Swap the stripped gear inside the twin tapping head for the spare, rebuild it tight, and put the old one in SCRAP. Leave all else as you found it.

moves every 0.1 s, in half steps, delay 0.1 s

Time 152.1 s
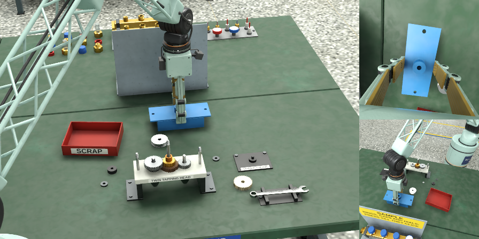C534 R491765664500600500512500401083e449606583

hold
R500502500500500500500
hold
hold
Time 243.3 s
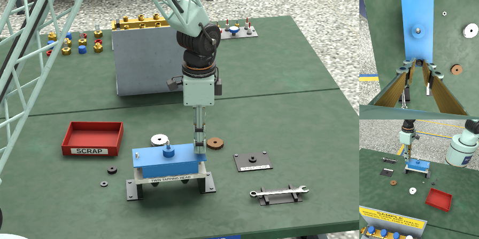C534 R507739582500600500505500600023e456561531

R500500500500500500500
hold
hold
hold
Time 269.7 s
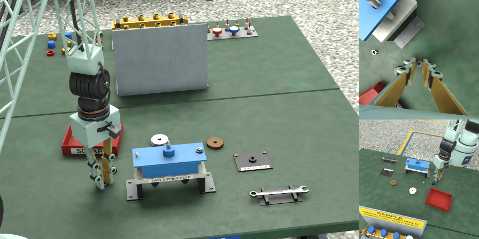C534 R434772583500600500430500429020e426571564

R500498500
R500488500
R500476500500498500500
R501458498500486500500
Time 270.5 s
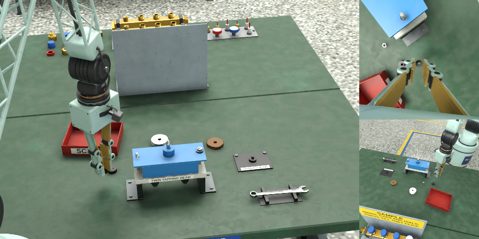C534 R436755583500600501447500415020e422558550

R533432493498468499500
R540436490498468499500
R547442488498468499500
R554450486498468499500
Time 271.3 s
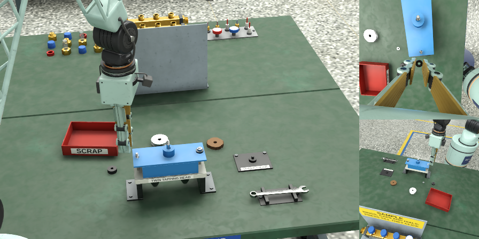C534 R457734577499600500494500400020e427546528

R526502493499470497500
R514506497499482497500
hold
hold
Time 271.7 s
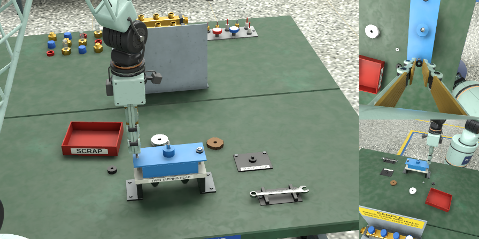C534 R460734576499600500509500400020e429547527

R502508501501500498500
R506514500
R506514502
R502508501
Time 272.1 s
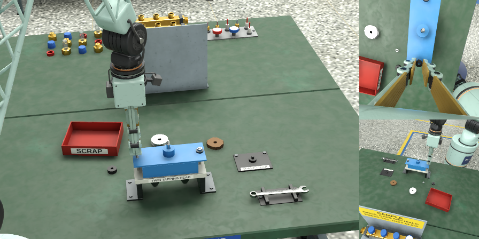C534 R461736577500600500509500400020e430548529

R500508500
R500512500
R500516500
R500520500
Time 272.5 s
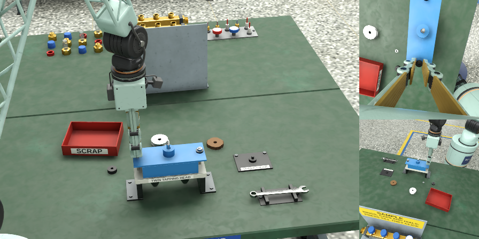C534 R461739577501600500509500400020e431549531

R500516500
R500510500
hold
hold
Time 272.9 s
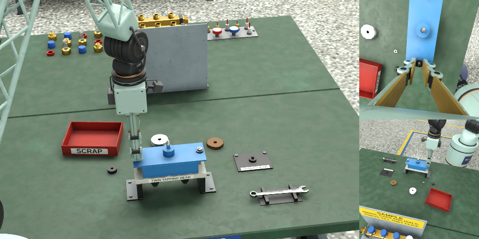C534 R461741577500600500509500400020e432551532

R498500499500500500514
hold
hold
hold
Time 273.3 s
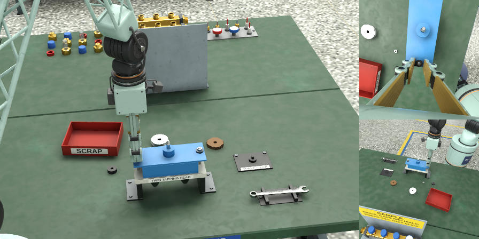C534 R461741577500600500509500400034e432551532

R502496501
R500476500
R499454502500498500489
R499446508500486500500
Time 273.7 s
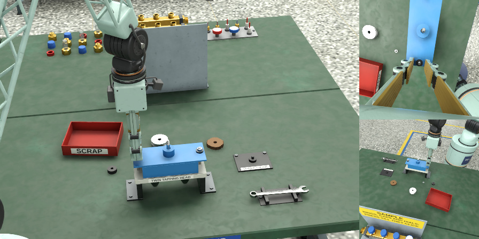C534 R461736577500600500509500400034e430548529

R500456522500472500500
R500472540498464499500
R498490555498464499500
R499512566499464502500
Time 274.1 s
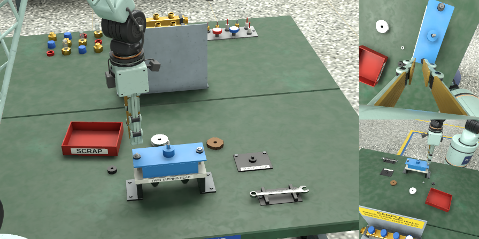C534 R461729585501600500533500406023e426547528

R499528566499464502500
R499544559502464501500
R496554550503466499500
R498562540504466500500
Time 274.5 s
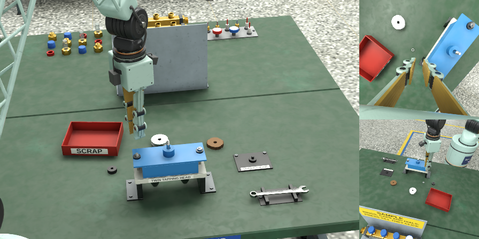C534 R460738597500600498557499418023e429555541

R499566532504466500500
R502570524504464500500
R500570517502464501500
R500566511502466501500
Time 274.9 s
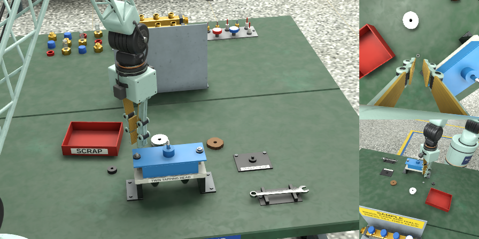C534 R460753603500600499577499436023e434565553

R500558506503466499500
R499542502503466499500
R500528500503468499500
R499514497503480499500
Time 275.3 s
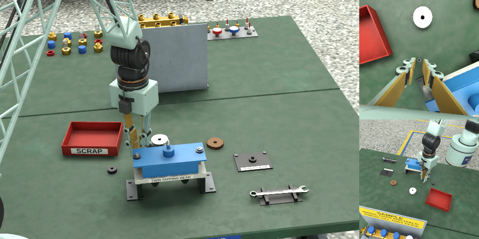C534 R460762604500600499591500458023e437571559

hold
R500500500
R502498501500500500500
hold
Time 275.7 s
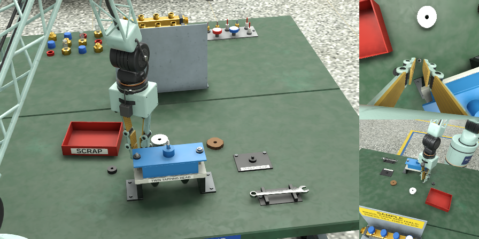C534 R460763604501600500592500461023e437571560

R500504500
R500518500
R501534503
R501542503
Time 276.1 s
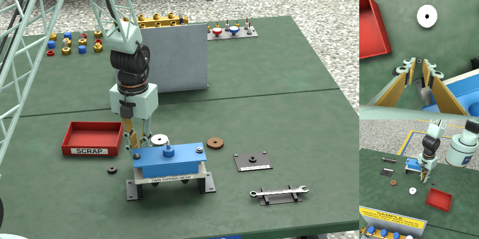C534 R460767604500600500592500461023e438574562

R500538500
R500522500
R500506500
hold
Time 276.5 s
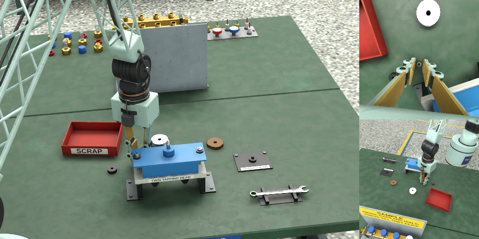C534 R460772604500600500592500461023e440578565

hold
R500500500500500500477
hold
hold
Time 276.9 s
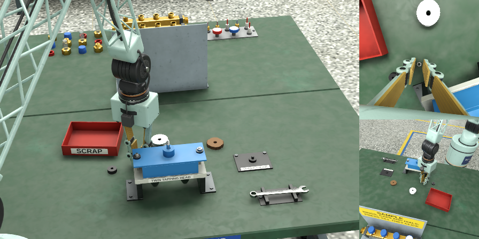C534 R460772604500600500592500461016e440578565

hold
hold
hold
R500498500
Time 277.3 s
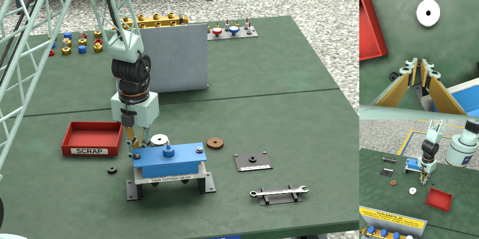C534 R460772604500600500592500461012e440578565

R500488500
R500476500500498500500
R501456498500486500500
R501438498499474502500
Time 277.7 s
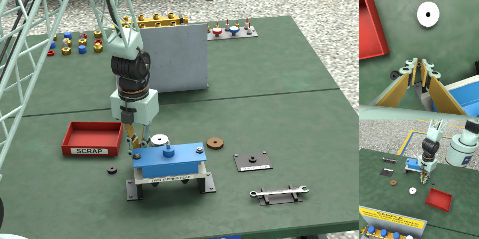C534 R460767604501600501594499465012e438574562

R498424493499468502500
R500420489499466502500
R502420484498466499500
R503422475498468499500
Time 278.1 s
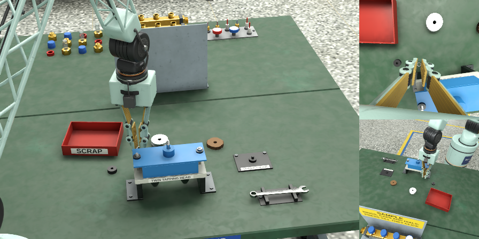C534 R461749602500600501599500490012e433562550

R501428464497468501500
R503434454497466501500
R503448441497466501500
R505462431497468501500
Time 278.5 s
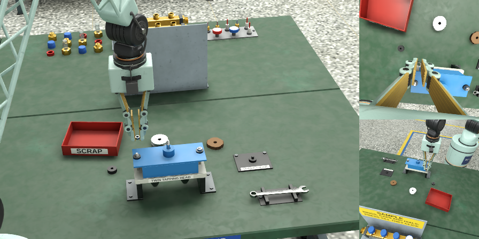C534 R461735592500600501599499515012e429551536

R504482427497468501500
R505498431496468500500
R505508448496468500500
R503508465496470499500
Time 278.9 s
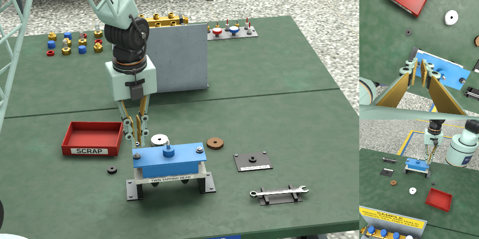C534 R462733578500600501592500539012e429547527

R502506484498480499500
hold
R500500500
hold
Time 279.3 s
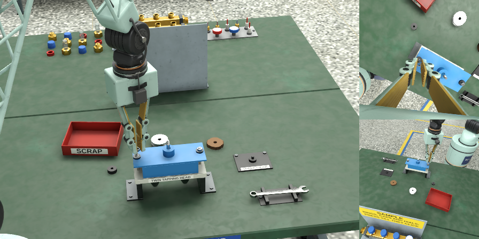C534 R462734576500600500588500547012e430547527

R500502500
R496510505
R493516508
R495514507
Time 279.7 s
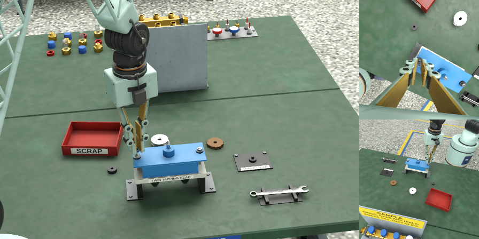C534 R461736577500600500588500547012e430548529

R499510502
R500510500500500500500
R500512500
R500510500
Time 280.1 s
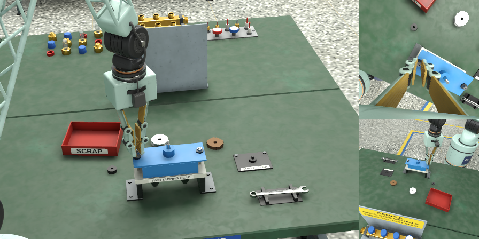C534 R461738577500600500588500547012e431549531

R500508500
hold
hold
R500504500500534500500
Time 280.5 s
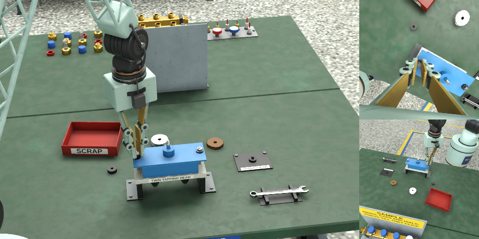C534 R461739577500600500588500547012e431550531

R500504500500568500500
R500504500500580500500
R498504499500580500500
R498504499500580500500
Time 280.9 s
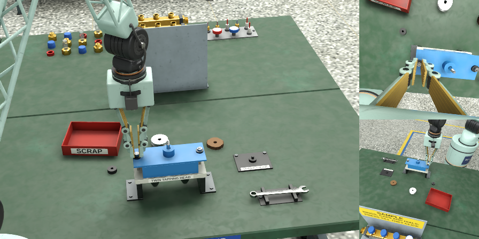C534 R462739577500600500600499493012e431550531

R498504499502580501500
R498504499502582501500
R498504499500582500500
R498504499499580502500
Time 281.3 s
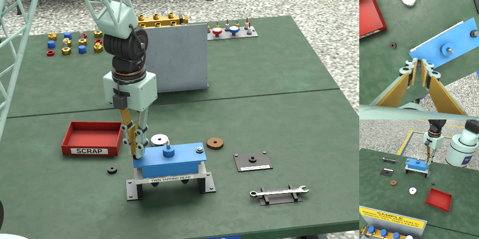C534 R462739577501600500578499437012e431550531

R498504499499580502500
R498502499500580500500
R497502501500582500500
R497502501501580503500
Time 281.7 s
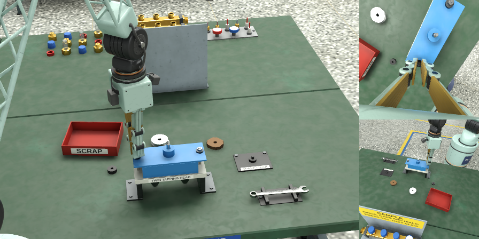C534 R462739577501600500528499404012e431550531

R497502501501580503500
R497502501502582501500
R497500501500580500500
R497500501500580500500
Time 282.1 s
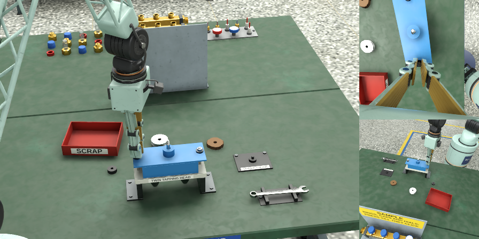C534 R462739577500600499468500405012e432550531

R497500503502580501500
R497500503502582501500
R497500503502582501500
R497498503502580501500
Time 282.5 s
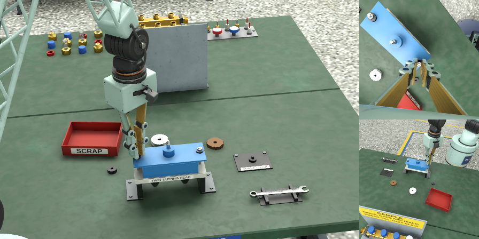C534 R462739577501600499419500441012e431550531

R497498503502580501500
R499498504502580501500
R499498504502580501500
R499498504502582501500
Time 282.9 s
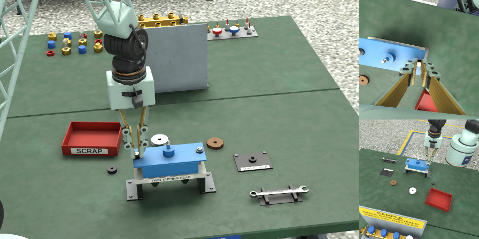C534 R462739576500600499400500497012e432550531

R499496504502568501500
R499496504502548501500
R499496504500528500500
R499496504500512500500
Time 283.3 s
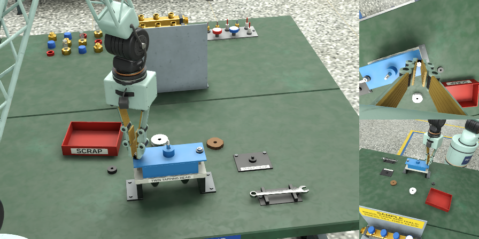C534 R461739576500600499406500535012e431550531

hold
hold
R499496504502500501511
hold
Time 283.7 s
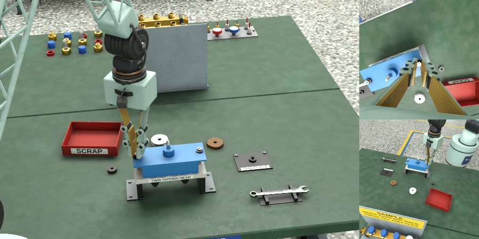C534 R461739576500600499407500536012e432550531

hold
hold
R500500500500490500500
R500500500500458500500
